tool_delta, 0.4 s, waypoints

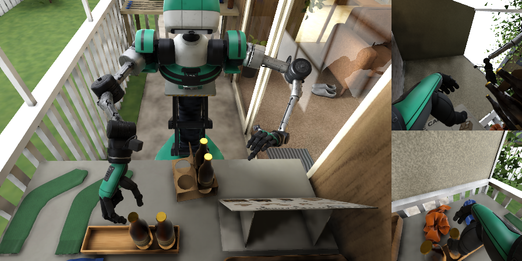R -164 599 240, 44 82 -37, -66 2 -75, 44, tips 15 17 124, 24 76 125, 6 76 125, -10 40 66, -21 39 59. L 219 647 481, -68 16 -72, 20 98 3, 57, tips 15 -10 124, 21 -83 126, 4 -83 125, -13 -83 122, -28 -85 109. Base. Camera 865, 2 74 67, 100 -3 0

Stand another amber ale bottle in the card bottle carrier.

R492504512498500501500t500502500i500500500r500500500l500500500 L500500499500500500501t500500500i500500500m500500500r500500500l500500500 B500500500
